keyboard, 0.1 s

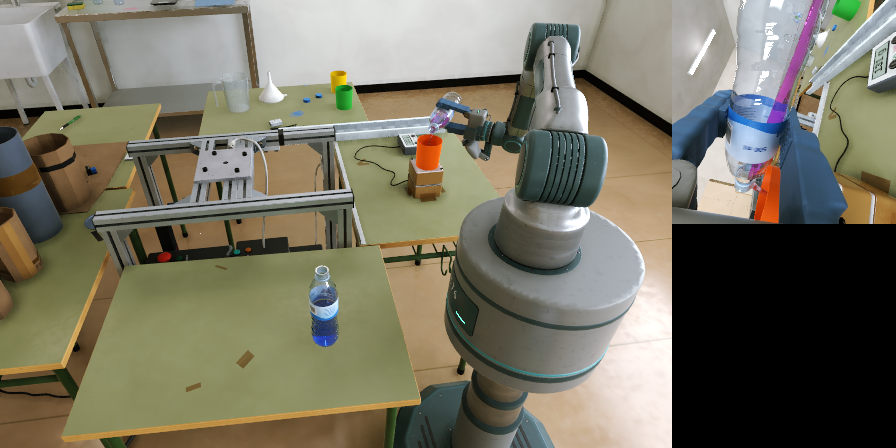R 314 667 1377, -89 0 46, 3 100 6, 56. Camera 863, -1 62 79, 100 2 0

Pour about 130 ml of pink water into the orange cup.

> x8
